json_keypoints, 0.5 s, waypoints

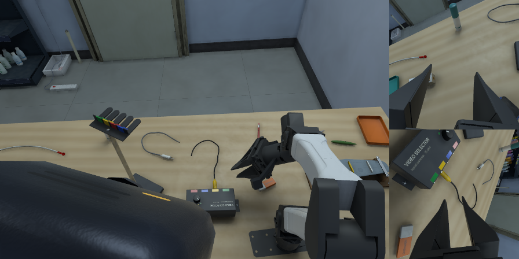R 236 -193 99, 33 66 -67, 48 49 72, 27. L 282 327 118, 82 -21 -53, -47 -78 -42, 75. Camera -151 -69 759, 65 -2 -76, -11 -99 -6
{"right": {"points": [196.1, -273.2, 179.4, 224.1, -205.0, 81.8, 247.1, -181.8, 116.1]}, "left": {"points": [183.7, 353.0, 181.7, 259.7, 290.6, 98.1, 304.6, 364.3, 137.9]}}

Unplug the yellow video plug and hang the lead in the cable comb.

{"right": {"points": [203.4, -240.9, 163.0, 225.3, -176.0, 61.7, 236.3, -144.5, 95.3]}}
